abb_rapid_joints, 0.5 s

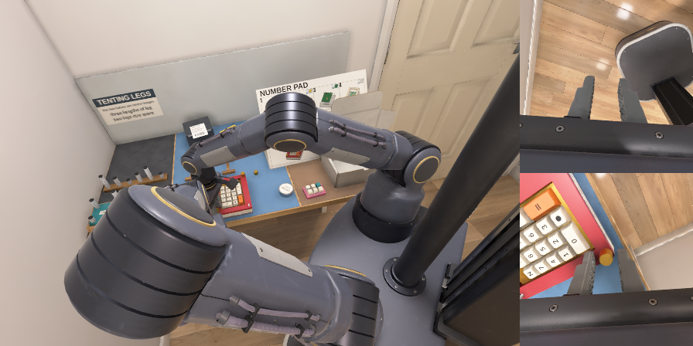R joints -53 74 -47 73 33 58 169, 518 55 907, 0 -1 -100, -36 93 0, 26. L joints 15 23 23 119 -40 49 6, 383 202 974, 0 0 -100, -50 -87 0, 27. Torso joints 572. Base. Camera 49 366 1590, 45 -54 -71, -82 -56 -10
T_ROB_R: MoveAbsJ [-52.8,74.2,-46.6,72.7,32.7,57.9,168.5], vmax, fine, tool0;
T_ROB_R: g_MoveTo 25.9;
T_ROB_L: MoveAbsJ [14.8,23.4,23.3,119.3,-39.8,49.1,6.3], vmax, fine, tool0;
T_ROB_L: g_MoveTo 27.4;
Set_torso [571.9];
Set_base [0.0,0.0,0.0];

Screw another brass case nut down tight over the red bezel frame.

T_ROB_R: MoveAbsJ [-51.7,69.3,-45.7,75.0,28.9,58.5,152.9], vmax, fine, tool0;
T_ROB_R: g_MoveTo 29.9;
Set_base [0.1,0.1,0.0];
